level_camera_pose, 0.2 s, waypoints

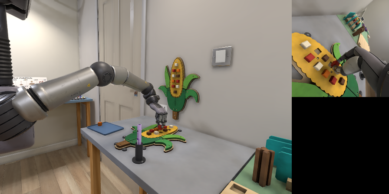R 79 234 708, -1 100 0, 66 1 -75, 6, tips 13 26 104, 13 50 105, 5 38 53, -9 36 47. Base. Camera 286, 0 13 99, 100 -2 0
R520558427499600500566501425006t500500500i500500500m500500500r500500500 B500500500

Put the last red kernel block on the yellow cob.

R520561427500600500565500424000t501514495i502487495
